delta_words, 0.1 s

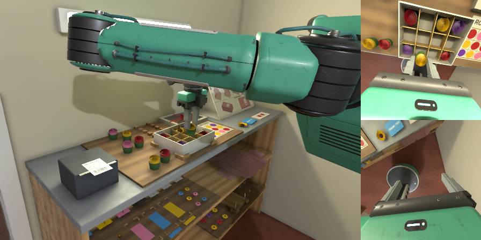R 577 122 1029, 0 100 0, 82 0 57, 110. L 52 283 759, 1 100 0, 67 0 74, 32. Base. Camera 1195, 2 33 94, 100 -4 0

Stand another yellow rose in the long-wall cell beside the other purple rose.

R right 0 L left 1 near 1 close 1 B500500500
